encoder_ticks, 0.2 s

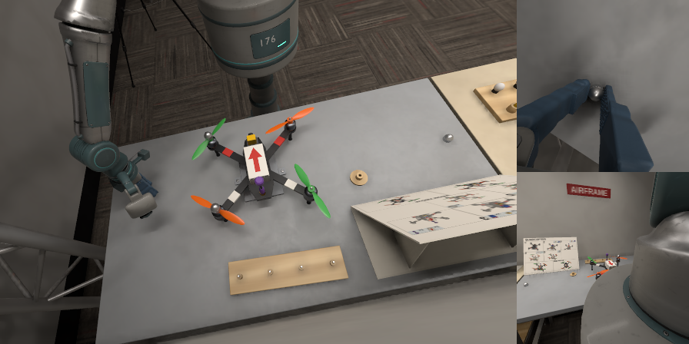R joints 58 77 62 1 41 17, 395 -581 12, 1 0 -100, 97 26 1, 22. Torso joints 339. Base. Camera 846 -328 684, -45 10 -89, 45 89 -12
2708,2922,2753,2054,2511,2238,22,339,0,0,2048

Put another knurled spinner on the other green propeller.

2706,2890,2781,2054,2516,2229,1,339,0,0,2048
